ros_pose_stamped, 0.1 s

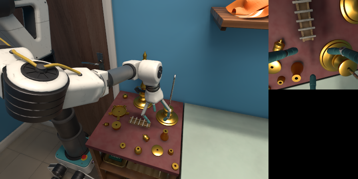R 575 60 90, 13 14 -98, 63 75 19, 77, tips 0 -47 200, 38 21 200, -38 21 200. Camera 619 -445 638, -24 76 -60, 95 30 -1
pose: {position: {x: 0.5755, y: 0.0605, z: 0.0896}, orientation: {x: 0.339, y: 0.936, z: 0.087, w: 0.038}}
gripper: {position: 0.0767}
thumb: {thumb_x: 0.0000, thumb_y: -0.0472, thumb_z: 0.1995}
index: {index_x: 0.0382, index_y: 0.0212, index_z: 0.1998}
middle: {middle_x: -0.0380, middle_y: 0.0209, middle_z: 0.1998}

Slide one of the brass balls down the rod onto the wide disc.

pose: {position: {x: 0.5478, y: -0.0160, z: 0.0844}, orientation: {x: 0.340, y: 0.939, z: 0.051, w: 0.020}}
gripper: {position: 0.0765}
thumb: {thumb_x: 0.0000, thumb_y: -0.0448, thumb_z: 0.1995}
index: {index_x: 0.0390, index_y: 0.0218, index_z: 0.1998}
middle: {middle_x: -0.0387, middle_y: 0.0215, middle_z: 0.1998}
